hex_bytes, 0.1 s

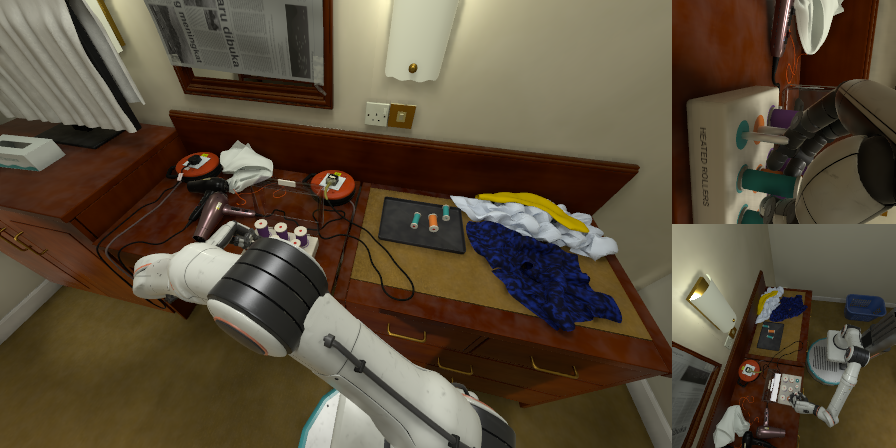R -238 657 469, 74 63 23, -28 -3 96, 27, tips 21 43 176, 34 90 178, 9 91 177, -14 61 81, -32 59 75. Base. Head 13 48. Camera 747, 0 74 67, 100 0 0

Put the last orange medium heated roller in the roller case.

800800800800800800CC58008008008008008008008008008017FC81B8007FA811800800800800800
